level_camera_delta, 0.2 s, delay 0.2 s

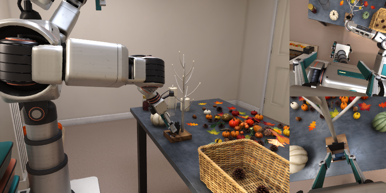R 133 460 1065, 47 87 16, 33 0 -94, 49. L -196 -124 1042, 0 100 0, 30 0 -95, 144. Camera 528, 0 27 96, 100 1 0

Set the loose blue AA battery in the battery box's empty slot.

R507514502501501499494 L500500500
